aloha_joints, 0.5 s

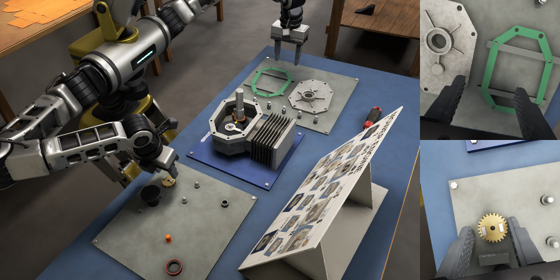R joints 118 77 -119 134 -76 71 -37, 309 -222 874, -1 29 -96, 100 1 0, 42. L joints 129 57 -125 95 -70 88 -62, 447 331 955, -1 0 -100, -100 5 1, 60. Torso joints 314. Base. Camera 770 -687 1577, -40 61 -68, 87 49 -7
[2.258, 1.001, -2.186, 1.665, -1.219, 1.533, -1.077, 0.54, 2.056, 1.336, -2.069, 2.335, -1.328, 1.239, -0.650, 0.39, 0.314, 0.000, 0.000, 0.000]

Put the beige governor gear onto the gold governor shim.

[2.258, 1.002, -2.186, 1.665, -1.219, 1.533, -1.077, 0.54, 2.007, 1.323, -2.093, 2.336, -1.391, 1.193, -0.640, 0.39, 0.314, 0.000, 0.000, 0.000]
